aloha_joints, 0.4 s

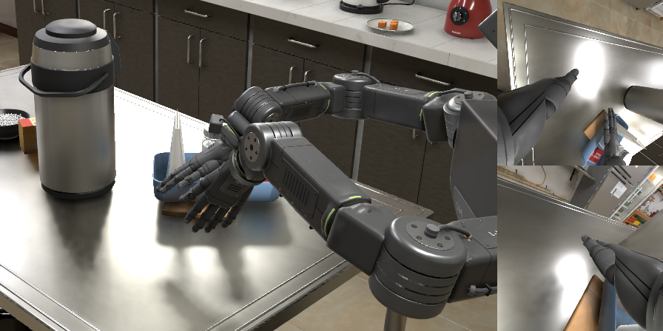R joints 73 59 -70 108 60 -67 52, 567 -235 71, 0 13 -99, 100 1 0, 25, tips 47 87 62, 23 120 82, 4 129 85, -15 122 82, -34 103 72. L joints 100 36 -87 100 -86 51 -28, 563 -25 224, 18 -96 -20, -39 -25 88, 24, tips 47 -87 62, 22 -119 83, 4 -129 85, -15 -122 82, -34 -103 71. Torso joints 692. Camera 601 1145 786, -7 -90 -42, -100 6 5
[1.745, 0.632, -1.517, 1.751, -1.508, 0.895, -0.486, 0.30, 0.047, -0.087, 0.062, 0.022, -0.119, 0.083, 0.004, -0.129, 0.085, -0.015, -0.122, 0.082, -0.034, -0.103, 0.071, 1.272, 1.033, -1.214, 1.878, 1.049, -1.177, 0.902, 0.31, 0.047, 0.087, 0.062, 0.023, 0.120, 0.082, 0.004, 0.129, 0.085, -0.015, 0.122, 0.082, -0.034, 0.103, 0.072, 0.692]

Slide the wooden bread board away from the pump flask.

[1.745, 0.633, -1.517, 1.752, -1.508, 0.894, -0.486, 0.30, 0.047, -0.087, 0.062, 0.022, -0.121, 0.080, 0.003, -0.128, 0.085, -0.015, -0.122, 0.082, -0.034, -0.104, 0.072, 1.261, 1.025, -1.237, 1.844, 1.034, -1.148, 0.860, 0.30, 0.047, 0.087, 0.062, 0.023, 0.120, 0.082, 0.004, 0.129, 0.086, -0.015, 0.121, 0.082, -0.034, 0.103, 0.072, 0.692]
